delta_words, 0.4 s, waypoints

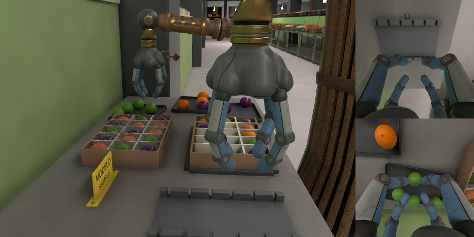R -113 279 1320, 0 100 0, -78 0 -63, 48, tips 0 -33 179, 34 0 179, 0 34 179, -34 0 178. L 110 215 514, 0 100 0, 77 0 64, 55, tips 0 37 179, 37 0 179, 0 -37 178, -37 0 179. Camera 1195, 0 28 96, 100 0 0

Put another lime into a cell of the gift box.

R down 42 near 1 cw 4 close 3t500502500i497500500m500497500r502500500 L right 0 open 1t500500500i500500500m500500500r500500500
